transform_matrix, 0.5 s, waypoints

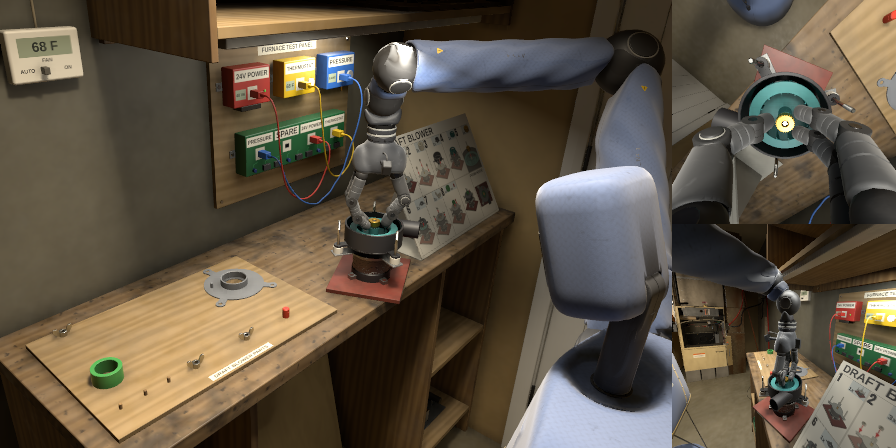R 627 -336 148, -1 0 -100, 72 69 0, 24, tips 0 -24 177, 15 22 178, -15 22 178. Base. Camera -30 583 654, 58 -70 -42, -76 -65 4
matrix: -0.690 0.724 -0.006 0.627 0.724 0.690 0.003 -0.336 0.006 -0.002 -1.000 0.148; gripper: 0.024; thumb: 0.000 -0.024 0.177; index: 0.015 0.022 0.178; middle: -0.015 0.022 0.178
base: 0.000 0.000 0.000

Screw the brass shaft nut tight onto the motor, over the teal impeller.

matrix: -0.989 -0.145 -0.004 0.629 -0.145 0.989 0.002 -0.337 0.003 0.002 -1.000 0.148; gripper: 0.025; thumb: 0.000 -0.025 0.177; middle: -0.015 0.023 0.178
